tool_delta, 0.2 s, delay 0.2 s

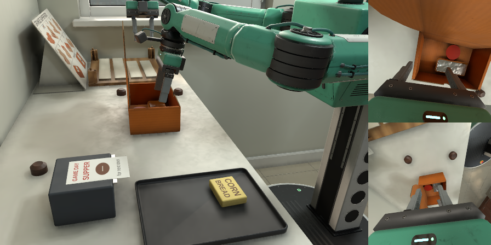R -138 206 1114, 6 94 -33, 98 0 18, 44. L -61 309 847, -23 97 -5, -21 0 98, 88. Base. Camera 421, 1 43 90, 100 -2 0

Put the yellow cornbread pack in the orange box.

R501500500 L470385500501490497500 B500500500
